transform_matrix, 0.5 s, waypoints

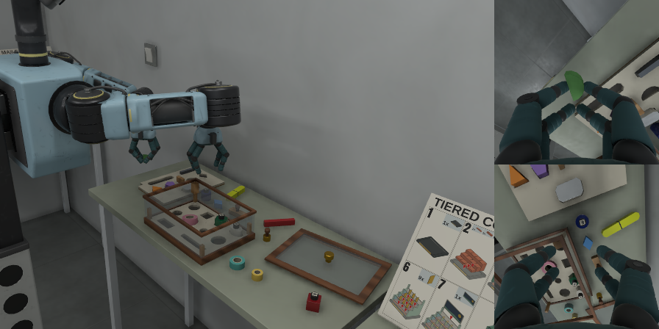R 487 -112 142, -1 0 -100, 95 -32 -1, 57, tips 19 -37 131, 19 36 131, -19 36 131, -19 -36 131. L 450 196 75, 0 0 -100, 70 -71 0, 17, tips 19 16 130, 19 -17 131, -19 -9 128, -19 7 128. Base. Camera -318 -1092 704, 65 65 -40, 72 -69 4
right matrix: 0.320 0.947 -0.012 0.487 0.948 -0.320 -0.002 -0.112 -0.006 -0.011 -1.000 0.142; gripper: 0.057; thumb: 0.019 -0.037 0.131; index: 0.019 0.036 0.131; middle: -0.019 0.036 0.131; ring: -0.019 -0.036 0.131
left matrix: 0.710 0.704 0.001 0.450 0.704 -0.710 0.000 0.196 0.001 0.001 -1.000 0.075; gripper: 0.017; thumb: 0.019 0.016 0.130; index: 0.019 -0.017 0.131; middle: -0.019 -0.009 0.128; ring: -0.019 0.007 0.128
base: 0.000 0.000 0.000

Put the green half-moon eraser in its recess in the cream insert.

right matrix: 0.303 0.953 -0.001 0.563 0.953 -0.303 -0.001 -0.062 -0.001 0.000 -1.000 0.102; index: 0.019 0.037 0.131; middle: -0.019 0.036 0.132; ring: -0.019 -0.036 0.132
left matrix: 0.163 0.987 0.001 0.449 0.987 -0.163 -0.001 0.198 -0.001 0.001 -1.000 0.085; gripper: 0.002; thumb: 0.019 0.011 0.128; index: 0.019 -0.008 0.127; middle: -0.019 -0.009 0.127; ring: -0.019 0.007 0.127
